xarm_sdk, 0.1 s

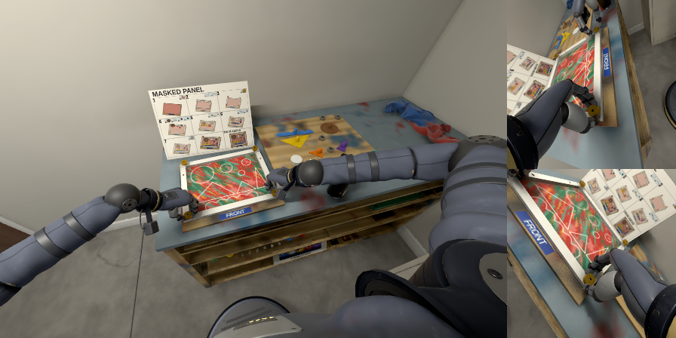R 471 -212 920, -1 0 -100, 91 40 -1, 19, tips 14 30 124, 24 64 125, 7 65 125, -10 41 57, -22 41 52. L 473 108 919, 0 0 -100, -40 92 0, 18, tips 15 -31 124, 23 -63 125, 6 -64 125, -9 -40 58, -21 -40 52. Base. Head -17 49. Camera 124 -22 1498, 63 -19 -75, -29 -96 0
right.set_servo_cartesian([470.8, -211.8, 919.6, -179.5, -0.1, 113.8])
right.set_gripper_position(169)
right.move_thumb(14.4, 30.4, 124.1)
right.move_index(24.4, 63.7, 125.5)
right.move_middle(6.6, 65.3, 125.0)
right.move_ring(-9.5, 40.7, 56.9)
right.move_little(-21.5, 41.0, 51.5)
left.set_servo_cartesian([472.9, 108.4, 919.2, 179.8, 0.1, -156.6])
left.set_gripper_position(161)
left.move_thumb(15.4, -30.5, 123.9)
left.move_index(23.1, -63.2, 125.0)
left.move_middle(6.3, -64.3, 125.4)
left.move_ring(-9.5, -40.4, 57.9)
left.move_little(-21.3, -40.5, 52.1)
base.move(0.0, 0.0, 0.0)
head.move(-16.9, 49.0)

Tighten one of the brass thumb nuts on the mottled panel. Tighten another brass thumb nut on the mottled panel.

right.set_servo_cartesian([470.8, -212.4, 919.5, -179.6, -0.1, 92.1])
right.set_gripper_position(32)
right.move_thumb(16.9, 40.4, 121.1)
right.move_index(23.1, 57.0, 123.3)
right.move_middle(6.4, 59.4, 122.9)
right.move_ring(-10.1, 42.2, 56.1)
right.move_little(-21.2, 41.0, 51.4)
left.set_servo_cartesian([472.9, 107.9, 919.0, 179.7, -0.2, -178.0])
left.set_gripper_position(29)
left.move_thumb(15.2, -42.1, 120.8)
left.move_index(23.1, -59.6, 123.8)
left.move_middle(5.9, -58.6, 123.2)
left.move_ring(-10.5, -41.3, 56.5)
left.move_little(-21.0, -40.5, 52.0)
base.move(-0.1, 0.0, 0.0)
head.move(-17.1, 49.0)
